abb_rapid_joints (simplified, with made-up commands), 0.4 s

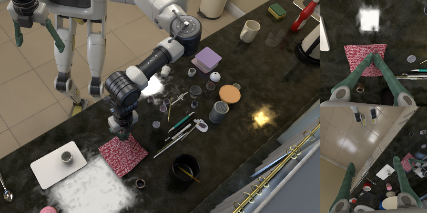R joints 165 -3 -106 97 -63 46 -165, 430 43 333, 0 0 -100, 0 100 0, 124. L joints -63 140 81 86 -82 2 173, 599 348 52, 0 0 -100, -60 80 0, 1. Torso joints 484. Camera 1053 414 1065, -52 6 -85, -8 99 12
T_ROB_R: MoveAbsJ [164.5,-3.4,-106.3,96.8,-62.7,46.4,-165.2], v10, fine, tool0;
T_ROB_R: g_MoveTo 124.0;
T_ROB_L: MoveAbsJ [-63.4,139.6,80.9,86.1,-82.2,1.6,172.7], v10, fine, tool0;
T_ROB_L: g_MoveTo 1.4;
Set_torso [483.7];

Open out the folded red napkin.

T_ROB_L: g_MoveTo 0.0;
